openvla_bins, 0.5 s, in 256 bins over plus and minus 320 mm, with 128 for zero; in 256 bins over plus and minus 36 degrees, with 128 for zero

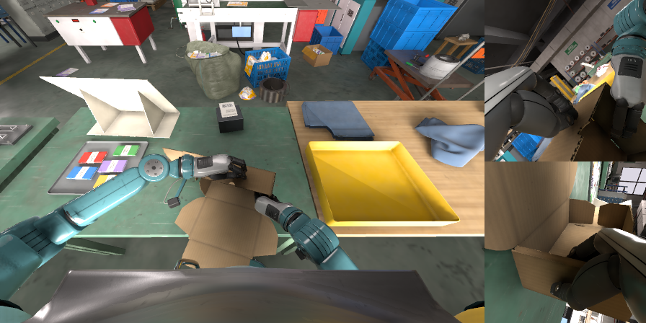R 90 115 549, 20 -23 95, -97 -21 15, 3, tips 16 38 122, 22 56 124, 5 57 122. L -6 43 480, 64 34 68, -75 48 46, 0, tips 14 -51 121, 22 -56 126, 3 -55 126. Base. Head 0 54. Camera 1378, 0 -58 -81

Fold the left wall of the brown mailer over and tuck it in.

128 128 128 128 128 128 0 128 128 128 128 129 128 128 127 128 104 112 117 125 117 129 1 128 127 128 128 129 128 128 129 128 128 128 128 128 128
